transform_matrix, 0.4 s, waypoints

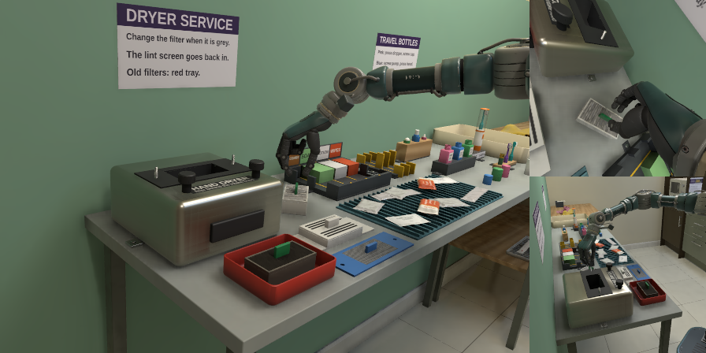R 503 -579 87, -2 0 -100, 100 9 -2, 22, tips 15 28 124, 23 65 126, 6 65 126, -10 40 66, -21 39 60. Base. Camera 404 398 372, 17 -94 -30, -98 -20 8
matrix: -0.088 0.996 -0.021 0.503 0.996 0.088 0.001 -0.579 0.003 -0.021 -1.000 0.087; gripper: 0.022; thumb: 0.015 0.028 0.124; index: 0.023 0.065 0.126; middle: 0.006 0.065 0.126; ring: -0.010 0.040 0.066; little: -0.021 0.039 0.060
base: 0.000 0.000 0.000

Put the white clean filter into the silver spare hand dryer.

matrix: -0.082 0.997 -0.017 0.504 0.997 0.082 0.001 -0.577 0.002 -0.017 -1.000 0.050; index: 0.024 0.066 0.126
base: 0.000 0.000 -0.001
